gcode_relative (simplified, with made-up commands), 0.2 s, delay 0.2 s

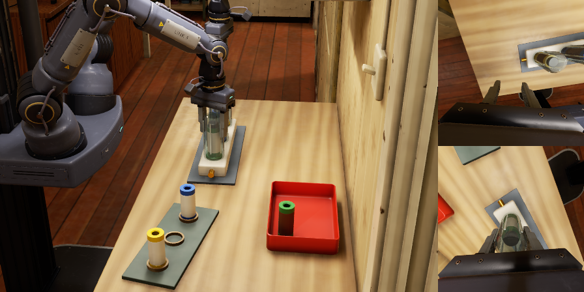R 481 -82 127, 0 0 -100, -90 43 0, 54. L 457 248 211, 0 0 -100, -26 -97 0, 46. Base. Camera 700 -1549 839, -12 88 -46, 99 13 -1

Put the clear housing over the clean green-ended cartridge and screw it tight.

T1 G91 G1 X-0.4 Y0.1 Z0.6 A-0.2 B0.0 C-23.3 S43.8
